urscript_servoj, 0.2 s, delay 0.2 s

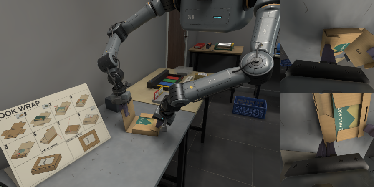R joints 47 43 -76 85 -70 -19 95, 413 -239 889, -10 13 -99, -46 87 16, 7. L joints 42 13 -85 71 -52 -7 -26, 332 -81 849, -24 -52 -82, 45 -81 38, 0. Torso joints 601. Base. Camera 1036 458 1392, -67 -63 -38, -68 74 -2
servoj([0.8213, 0.7491, -1.3197, 1.4796, -1.2266, -0.3301, 1.6594]) # right
rq_move(237) # right
servoj([0.7326, 0.2343, -1.4787, 1.2386, -0.9012, -0.1259, -0.4568]) # left
rq_move(255) # left
set_torso([0.601])
set_base([0.000, 0.000, 0.0000])

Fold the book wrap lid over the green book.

servoj([0.8275, 0.7161, -1.3413, 1.5877, -1.2787, -0.4615, 1.8052]) # right
rq_move(255) # right
servoj([0.7226, 0.2245, -1.4895, 1.2116, -0.8895, -0.1293, -0.4665]) # left
rq_move(254) # left
set_torso([0.600])
set_base([0.000, 0.000, 0.0002])
